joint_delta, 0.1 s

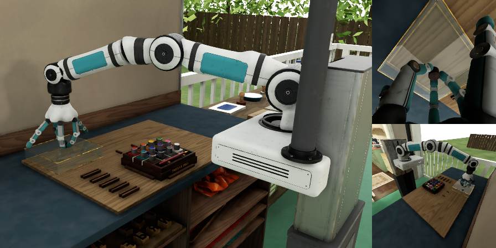R joints -20 72 37 0 70 -154, 761 254 71, 0 0 -100, -99 10 0, 19, tips 0 -17 146, 108 -35 133, 11 14 147, -11 14 146, -108 -35 133. Torso joints 784. Base. Camera -302 942 560, 57 -76 -32, -79 -61 4

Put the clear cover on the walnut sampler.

R500494500500506500485t500512493i494502505m493490494r508490494l506502505 B500500500
